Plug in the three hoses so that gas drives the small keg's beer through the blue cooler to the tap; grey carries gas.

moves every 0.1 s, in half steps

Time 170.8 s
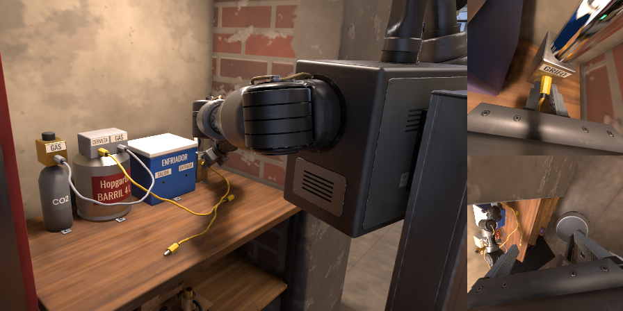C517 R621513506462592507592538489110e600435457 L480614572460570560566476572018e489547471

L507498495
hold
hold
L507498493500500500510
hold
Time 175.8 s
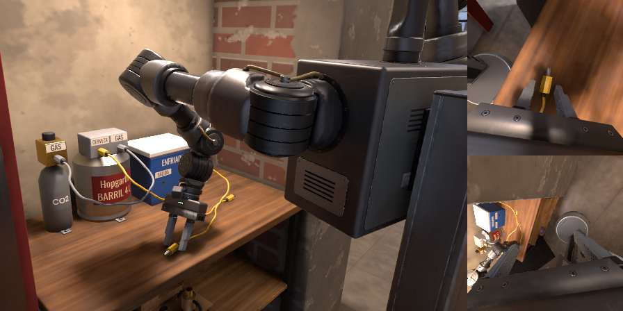C517 R622512506462592507592539489110e600435457 L466630451479589460412501548038e453521452

L498512498
hold
hold
hold
L500504500500500500462
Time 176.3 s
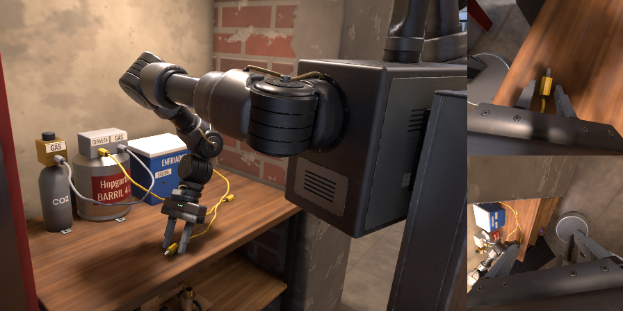C517 R622512506462592507592539489110e600435457 L466631451478589460412500548038e453523452

hold
hold
hold
hold
hold
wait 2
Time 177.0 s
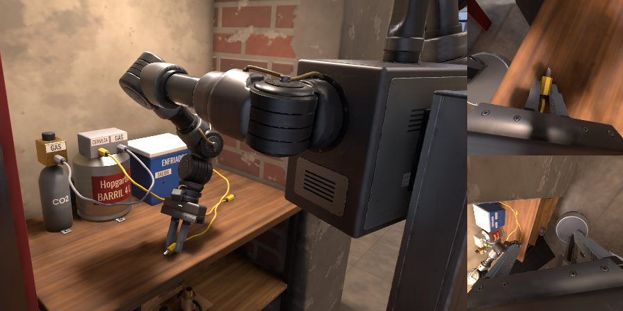C517 R622512506462592507592539489110e600435457 L466631451478589460412500548018e453523452

L502488498
L502470498
L500440500
L501416504500504500500
L500400518500516500500e513412494
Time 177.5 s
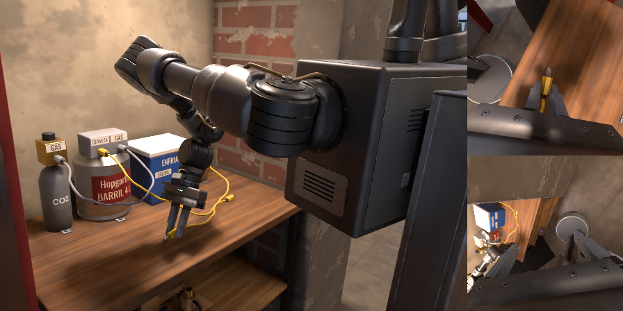C517 R622512506462592507592538489110e600435457 L466618452478589461413500550018e452514450

L498402532498530500500
L498420549498544500500
L498444561500552500500
L496464562500556500500
L493476564502556500500
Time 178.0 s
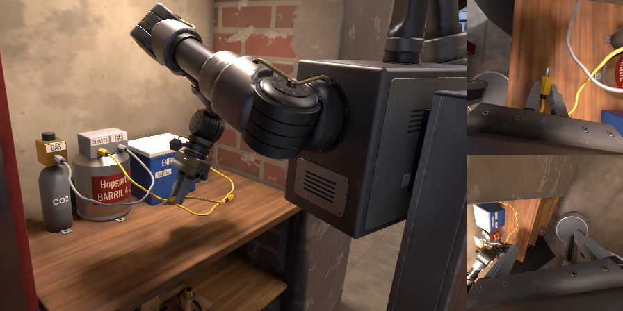C517 R622512506462592507592539489110e600435456 L465602465464589473441501581018e460497453

L495482564502558500500e533474517
L497484565502558500500
L498488563500558500500
L497494565500558500500
L495502564502558500500
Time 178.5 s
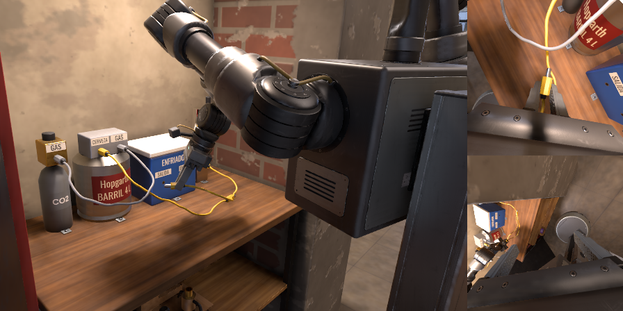C517 R622512506462592507592539489110e600435457 L464599483455589496493501600018e467493456

L495510564502558500500
L497522565502558498500e482530498
L497530565502556498500e467548493
L496540562502558500500e455564489
L496546562502558500500e457570489
